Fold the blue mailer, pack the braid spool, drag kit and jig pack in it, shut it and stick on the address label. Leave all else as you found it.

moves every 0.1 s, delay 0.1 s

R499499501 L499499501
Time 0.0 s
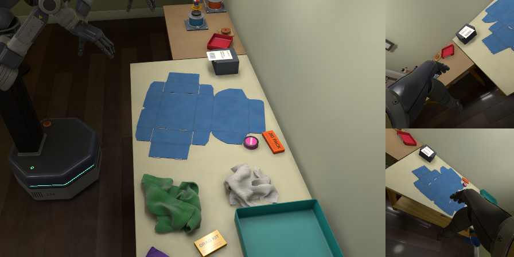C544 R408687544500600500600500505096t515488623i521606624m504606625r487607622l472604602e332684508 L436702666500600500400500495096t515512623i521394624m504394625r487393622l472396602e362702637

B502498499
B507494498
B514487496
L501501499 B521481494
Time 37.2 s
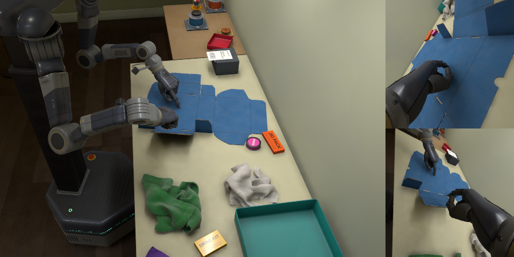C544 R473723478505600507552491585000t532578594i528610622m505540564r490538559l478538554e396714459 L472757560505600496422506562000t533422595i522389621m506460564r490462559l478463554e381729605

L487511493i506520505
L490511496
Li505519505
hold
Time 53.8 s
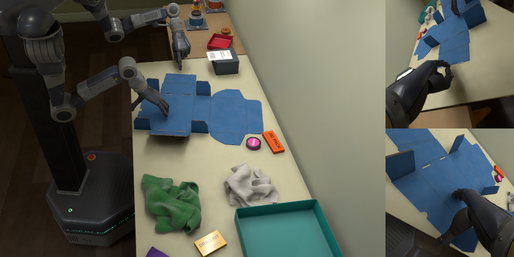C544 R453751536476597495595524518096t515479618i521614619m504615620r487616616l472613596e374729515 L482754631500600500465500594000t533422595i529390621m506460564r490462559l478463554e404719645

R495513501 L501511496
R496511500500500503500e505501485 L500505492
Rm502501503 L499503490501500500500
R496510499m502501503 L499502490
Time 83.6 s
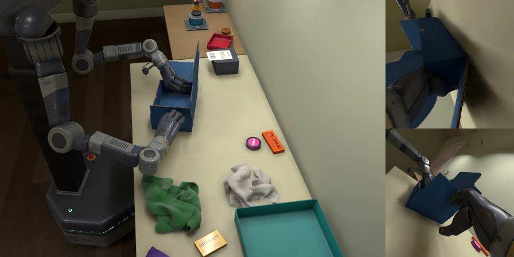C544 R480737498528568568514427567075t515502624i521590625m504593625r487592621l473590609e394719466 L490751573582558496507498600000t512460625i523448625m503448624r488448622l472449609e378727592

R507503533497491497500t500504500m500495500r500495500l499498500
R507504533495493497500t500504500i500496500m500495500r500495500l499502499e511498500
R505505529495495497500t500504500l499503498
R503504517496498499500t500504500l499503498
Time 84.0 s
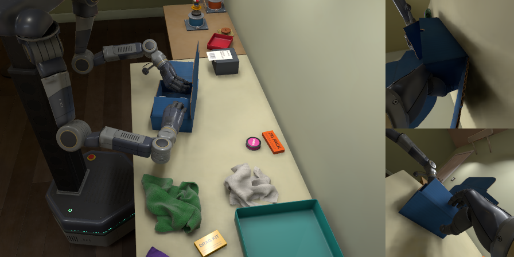C544 R482738511523569569501429570061t515507624i520581625m504585625r487586622l473583611e400718467 L490751572582558496507498600000t512460625i523448625m503448624r488448622l472449609e378727592

R502502506498500500500t500504500i501498500l499502498
Rt501509500i500495500m500498500
Rt500501500i501500500m500499500l500498499
Rt500498500l500502499
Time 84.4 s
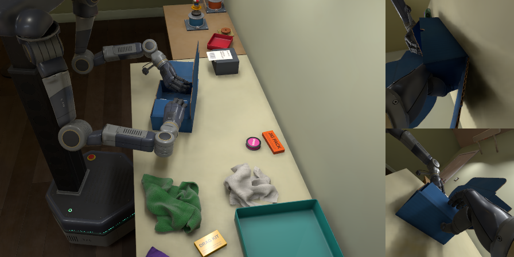C544 R483739515523570567499431572054t515513625i521582625m504582625r487583622l473583610e400718467 L490751573582558496506498600000t512460625i523448625m503448624r488448622l472449609e378727592

R501501503495500500500t500499500i501495500m500495500r500495500l500496500
R500502506484499500500t500499500i500495500
R500503509473500499500i500495500m500495500r500495500l500496500
R501504510467504497500i500495500r500497500l500497500
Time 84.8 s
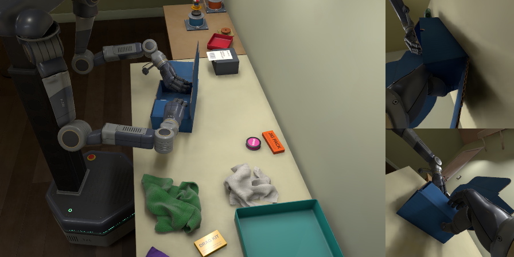C544 R482739516523577560498439579051t515513625i521580625m504578625r487579622l473580609e400718467 L490751573582558496507498600000t512460625i523448625m503448624r488448622l472449609e378727592

R502506510467507495500t500507500i500497500r500496500l500497500e494496491
R502509507472508492500t501519497i500493499m500496499e493498495
R503512505478508491500t501516497r500496500l500497500e491503501
R503513503481507490500t500509499m500496500r500496500l500496500
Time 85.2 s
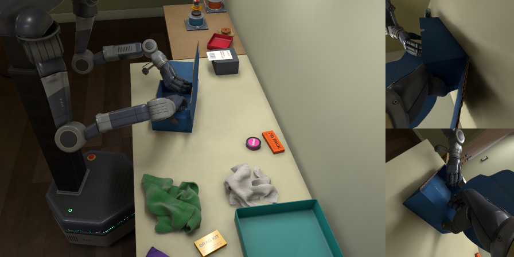C544 R483742518532593518503480598043t515518624i521576625m504575625r487575622l472577609e398716463 L490751573582558496507498600000t512460625i523448625m503448624r488448622l472449609e378727592

R503514503485505490500t500507499i500494500m500498500r500496500l500495500
R503515501492503489500t501508499i500494500m500497500r500496500l500496500
R501518499496502489500t501511499i500494500m500496500r500496500l500496500
R500523497495502490500t501512498i500495499m500496499
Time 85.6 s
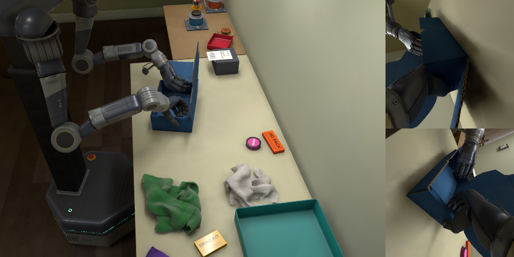C544 R484746517548588495510500599034t515522623i521571625m504571625r487570622l472572609e392720467 L490751573582558496507498600000t512460625i523448625m503448624r488448622l472449609e378727592

R500523497494502490500t502513497i500494499m500496499r500497500l500497500
R500517497495502490500t502512497i500493499m500496499r500496500l500496500e474510523
R500510498497501491500t502511498i500492499m500496500e479507518
Rt503512497i500491498
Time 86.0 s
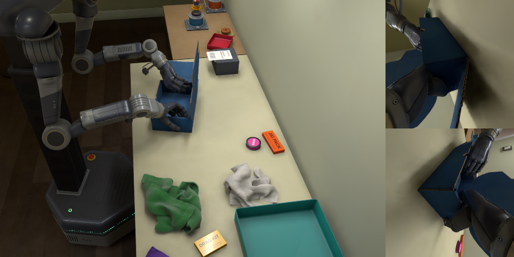C544 R484752516562578488514504599024t514529623i521568624m504566624r487566622l472568609e380725476 L490751573582558496506498600000t512460625i523448625m503448624r488448622l472449609e378727592

R502508498498500500500t504513497i500490498m500496499
R502508498t504514496i500490498
Rt504516496i500489498
R502508497501499503500
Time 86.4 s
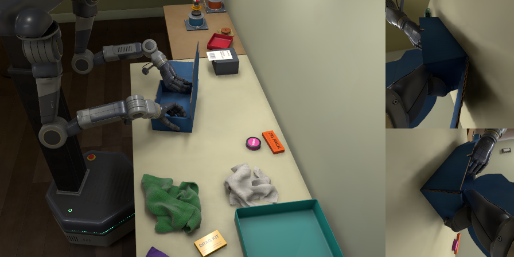C544 R484752516565575487514505599023t514529623i520568624m504566625r488564622l472566609e378726479 L490751573582558496506498600000t512460625i523448625m503448624r488448622l472449609e378727592

R502505494507495508500t504517495i500488497m500495498
R503502492511492512500t504518494i500487497
R503500494511492510500t505520494i500484496m500491498r500497500l500497500
R502499496509494506500i500482495m501490497
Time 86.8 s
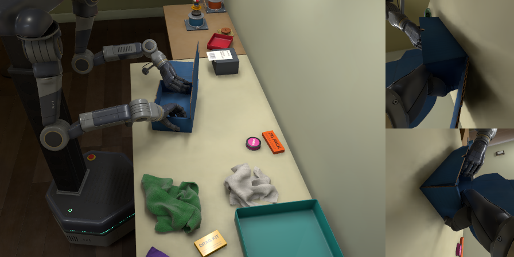C544 R484752515559581499508496600020t514532622i520569625m504566625r488564622l472566609e383723472 L490751573582558496506498600000t512460625i523448624m503448624r488448622l472449609e378727592

R502499498506496503500t504519494i500480494m501488496r500496499
R502499499t504521492i499480493m501488495r500495498l500498500
hold
Rt503520492m500490496r501496499l500497500
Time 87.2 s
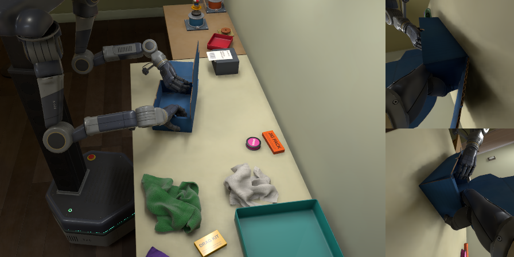C544 R484751514554584509502488599011t516536622i521562624m505562624r487561621l472563609e386721468 L490751573582557496506498600000t512460625i523448625m503448624r488448622l472449609e378727592

Ri500489496
Ri500491497m500494498
R500502503497502500500t503519493i500490497m500494498r500497499l500498500
R499506505488508497500m500493498
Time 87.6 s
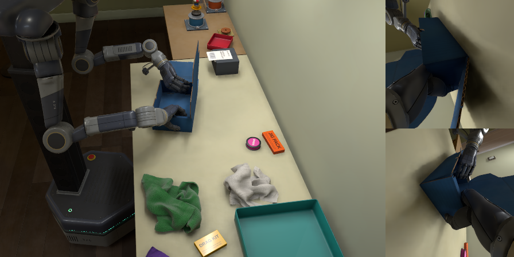C544 R484751513554584509502488599004t516538621i520557623m504558623r488559621l472560609e386721468 L490751573582557496507498600000t512460625i523448625m503448624r488448622l472449609e378727592

R499509506484511493500t503520492i500489496m500492497l501498500
R498511505489507489500l501498500
R500510502497501491500
R501505500505496503500t506521492i500490497
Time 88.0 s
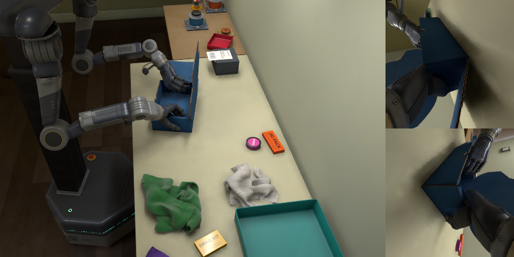C544 R484752514563577489513503599004t514538622i521556623m504557623r488558620l473558609e379725476 L490751573582557496506498600000t512460625i523448625m503448624r488448622l472449609e378727592

R503501500510492512500
R503499500511492512500t506522491i499489496m501491496l500498499
R503499500510494508500
R502499501507496504500
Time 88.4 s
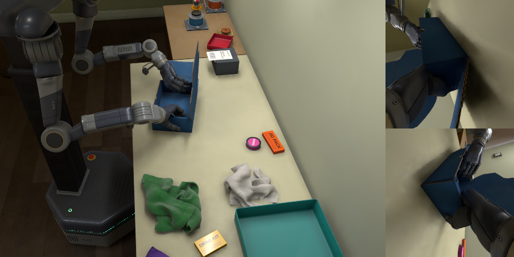C544 R484752513556583503505493600004t515538622i521557624m504557624r488558620l473558609e384722470 L490751572582558496506497600000t512460625i523448625m503448624r488448622l472449609e378727592

R502498502
hold
R501500502501500500500
hold
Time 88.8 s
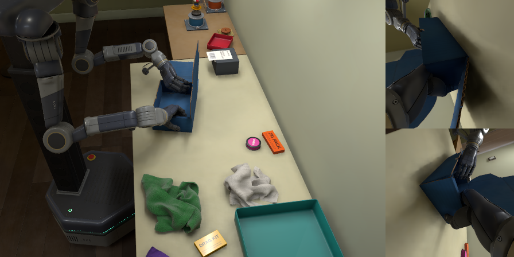C544 R484751513554584509502488599004t515537623i520556624m505557624r488558620l474558609e386721468 L490751573582558496506498600000t512460625i523448625m503448624r488448622l472449609e378727592

hold
R500504503495504497500
R500508504489508493500
R499511504488509490500
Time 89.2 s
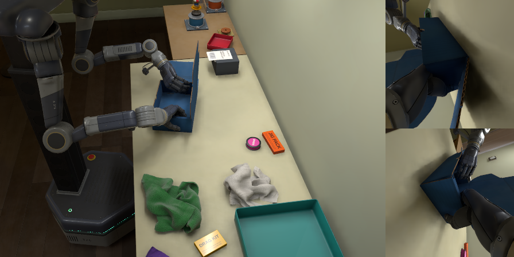C544 R484752513556583506503491600004t515538623i520556624m505557624r488558620l473558609e385722469 L490751572582558496506498600000t512460625i523448625m503448624r488448622l472449609e378727592

R499514504490507488500
R500515503493504488500e474508526
R501515502496502489500t505525489i500489496m500494498r500499500e480499502
R501516501498500492500e487495488
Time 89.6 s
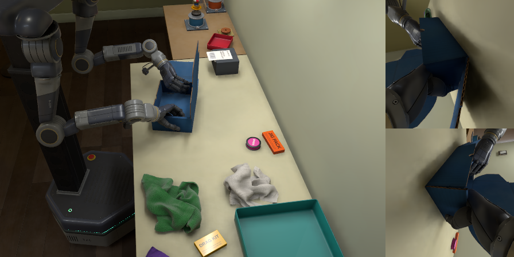C544 R484753514570571488514503599004t513537623i520556623m505556624r488557620l472557609e374726481 L490751573582558496506498600000t512460625i523448625m503448624r488448622l472449609e378727593

R501518501498499495500e492495485
R501517501498498495500
hold
hold
